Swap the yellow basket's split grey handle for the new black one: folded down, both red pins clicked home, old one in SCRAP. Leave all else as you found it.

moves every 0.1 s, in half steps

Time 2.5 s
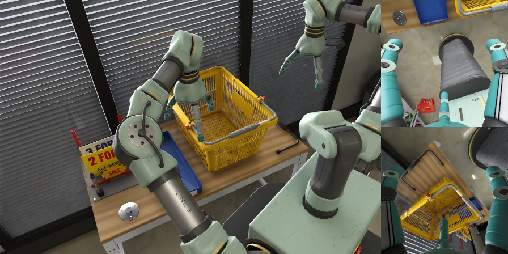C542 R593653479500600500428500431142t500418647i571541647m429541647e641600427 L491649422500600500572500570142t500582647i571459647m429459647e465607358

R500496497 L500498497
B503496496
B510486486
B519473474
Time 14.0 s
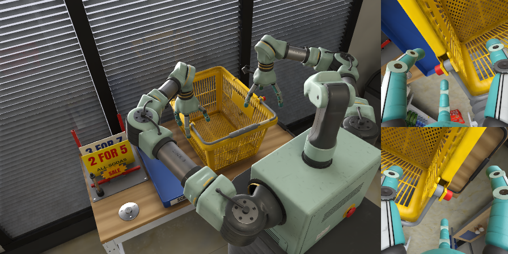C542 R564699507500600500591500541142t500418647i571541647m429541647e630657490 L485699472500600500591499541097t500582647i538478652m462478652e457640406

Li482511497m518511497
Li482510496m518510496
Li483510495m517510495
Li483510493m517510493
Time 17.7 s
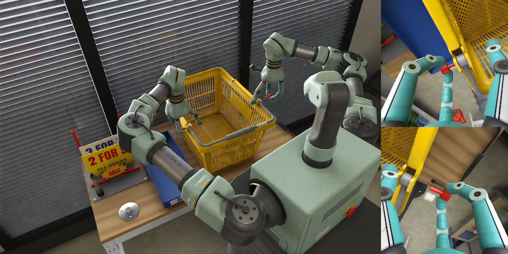C542 R573700511500600500591500541061t500413645i515502645m486500644e638656487 L475700467500600500591499541058t500582647i514500644m485499644e451640400

Rt500507503i484498492m516499493
Rt500503501
Rt500501500
hold
L500496497
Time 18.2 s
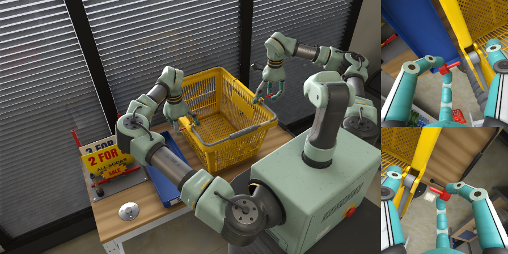C542 R574699512500600500591500541059t500417646i515502645m486500644e638656487 L475700467500600500591499541058t500582647i514499644m485498645e451640400

R501484499 L500482497
R501468499 L499464496
R503454497 L492450491500504500500
R506450497 L482446481500512500500
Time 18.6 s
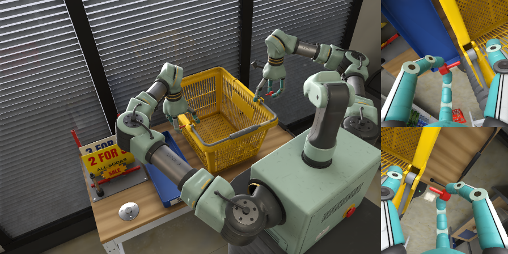C542 R574696512500600500591500541058t500418646i515502645m486500644e638654487 L474695467500600500591500541058t500582647i514499644m485498645e451637399

R532458502 L456460459500528500500
R566470511 L425476436500544500500
R597488518 L403494419500556500500
R609504521 L394502413500564500500
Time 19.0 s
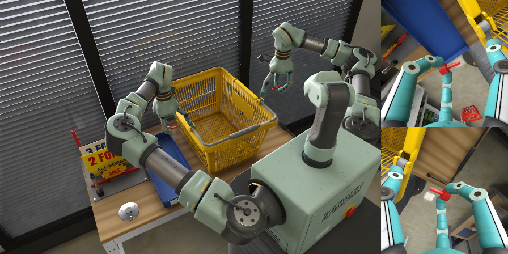C542 R583691514500600500591500541058t500418646i515502645m486500644e645651484 L464691459500600500598500521058t500582647i514499644m485498645e445633390

R590536516 L394520416500566500500
R561570508e544544480 L395538423499566501500
R528600501 L402566436499562501500
R506614497 L411588447499558501500
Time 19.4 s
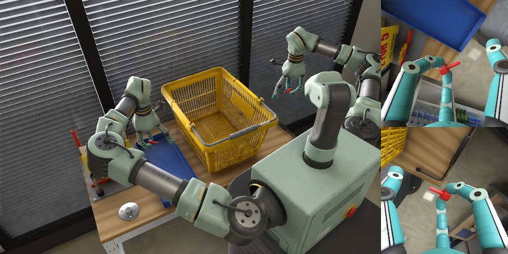C542 R595700516500600500591500541058t500418646i515502645m486500644e654656480 L447696446500600500599500484058t500582647i514499644m485498645e437635376

R494618494501500499500 L419602456500554500500
R490618493 L423608460500552500500
R489616491 L430612465500550500500
R487616490 L440618469500548500500
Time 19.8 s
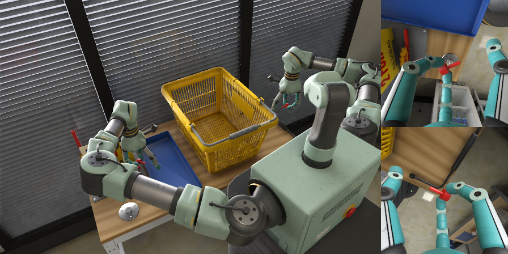C542 R594721516501600500591499541058t500418646i515502645m486500644e655665479 L434714439500600500589500455058t500582647i514499644m485498645e432645369

R485616490 L455624476500534500500
R485618490 L471630484
R483618491 L485634490501506501500
R485616490 L494636494
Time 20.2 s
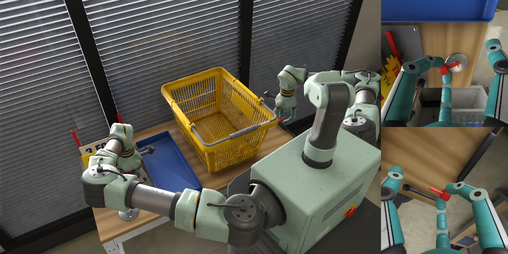C542 R592741514501600500591499541058t500418646i515502645m486500644e652673480 L428736436500600499581499442058t500582647i514499644m485498645e431657369

R486604491 L499628496
R489588491 L500616497
R493566493 L500588497
R497546494 L503562497
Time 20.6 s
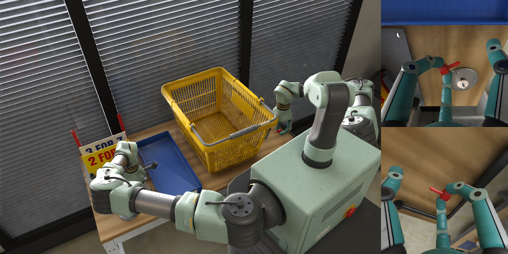C542 R589757513501600500591499541058t500418646i515502645m486500644e649681480 L427756436500600500581500442058t500582647i514499644m485498645e432669372

R500526497 L501532496
hold
L501502499
hold
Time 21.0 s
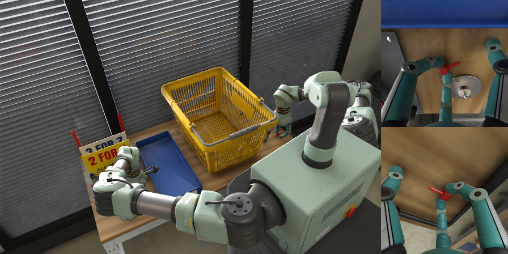C542 R589761513501600500591499541058t500418646i515502645m486500644e649683479 L427760436500600500581500442058t500582647i514499644m485498645e432671372

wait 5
L501496499
hold
hold
hold
Rt500518500i499506501m500508502 Lt500484500i501493502m499493502
Rt500523500 Lt500479500
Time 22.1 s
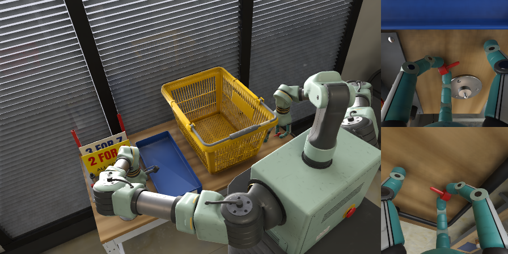C542 R589761513501600500591499541053t500428647i516505646m485503646e649683479 L428760436500600500581500442054t500574648i515496646m484495646e433671372

Rt500521500 Lt500479500
Rt500517499i499502500 Lt500482499
Rt500515500i499501500 Lt500484500
Rt500513500m501501500 Lt500486500
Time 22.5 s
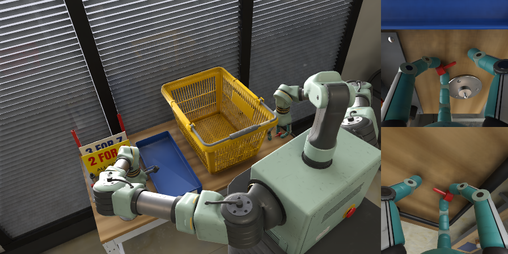C542 R589761513501600500591499541040t500451647i517508647m485507647e649683479 L428760436500600500581500442041t500550647i516492647m483491647e433671372

Rt500512500 Lt500488500
Rt500512500 Lt500488500
Rt500512500 Lt500488500
Rt500510500i504504500m496504500 Lt500489500i505496500m495497500
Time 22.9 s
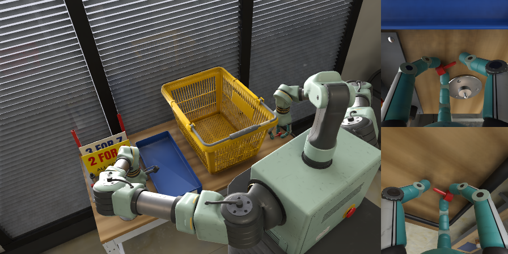C542 R589761513501600500591499541032t500464647i517508647m484507647e649683479 L427760436500600500581500442033t500537647i516492647m483491647e433671372

Ri511508500m487509500 Li513491500m489493500
Ri513509499m486510499 Lm489493500
Ri509506500 Li507496500m494496500
Ri503502500m495503500
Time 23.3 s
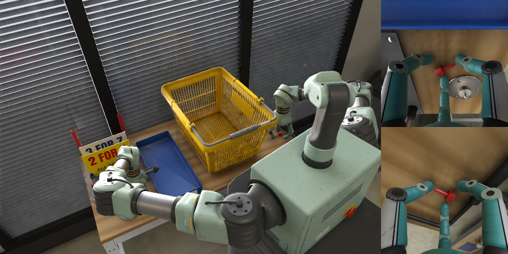C542 R589761513500600500591499541048t500469647i528517646m471517646e649683479 L428760436500600500581500442045t500530647i527484647m473485647e433671372

R500496497t500501500i499499500m501499500 L500496497i499501500
R500490497 L500490497
R500482497m503498500 L500478497
R501472499i499499500 L501454499
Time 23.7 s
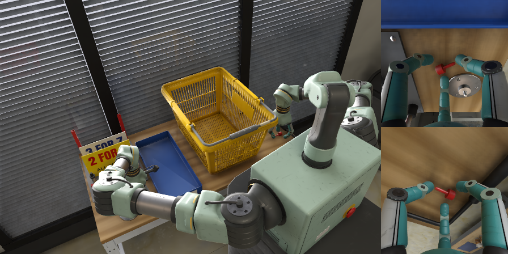C542 R589759513501600500591499541045t500470647i527516646m473515646e649682479 L427759436500600500581500442044t500530647i526485646m473485647e432671372

R501468499 L504430499500498500500
R501464499 L513408499500490500500
R500464497 L528396498500476500500
R500462500 L551390498500454500500
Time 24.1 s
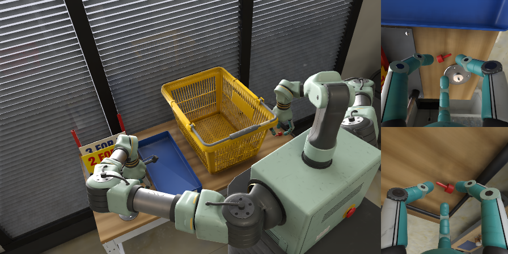C542 R589754513500600500591499541044t500470647i526515646m474515646e650680480 L429746437500600500584500446044t500530647i526485646m473485647e431663370

R501464504 L569390497500434500500
R504468510 L581390497500422500500e500456497
R505474514 L585392499499418499500
R507482519 L586394500499418499500
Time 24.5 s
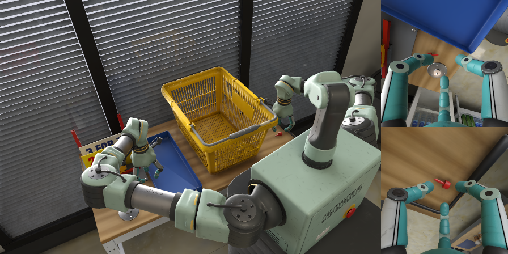C542 R590749515501600500591499541044t500470647i526515646m474515646e650678480 L443726437500600500599501489044t500530647i526485646m473485647e430654368

R507488521 L586394500499418499500
R507494521 L588394499500418500500
R508496523 L586392498500418500500
R508498523 L586392498500418500500
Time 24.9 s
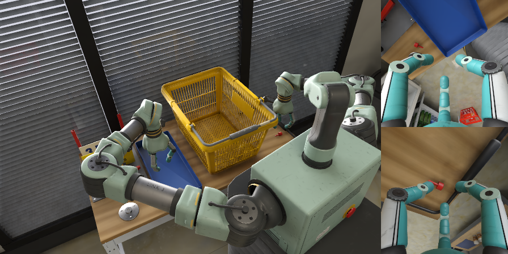C542 R591748519501600500591499541044t500470647i526515646m474515646e649677481 L458709437499600500594501535044t500530647i526485646m473485647e432647371

R508498523 L588394499499416499500
R507498521 L590398502499416499500
R507498521 L596408505499416499500
R508498523 L606426512500418500500
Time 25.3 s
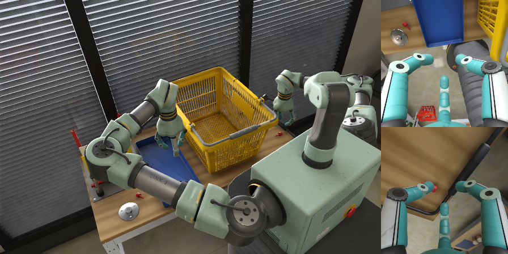C542 R592749523500600500591500541044t500470647i526515646m474515646e648677481 L473692438500600500567500575044t500530647i526485646m473485647e436639377

R509498521 L618448519500422500500
R508498523 L625470527500428500500
R507498521 L628488532500434500500
R507498521 L628498535501436499500
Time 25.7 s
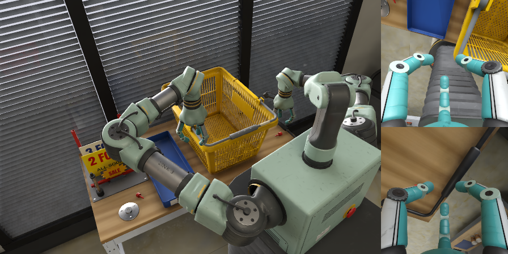C542 R594749527500600500591500541044t500470647i526515646m474515646e647677482 L494688443499600500531501595044t500530647i526485646m473485647e444636390

R507496521500500500500 L629502537501436499500
R508496520 L629504537501436499500e583524598
R509496521 L629504537500438500500e593524597
R509498521 L629502537500438500500
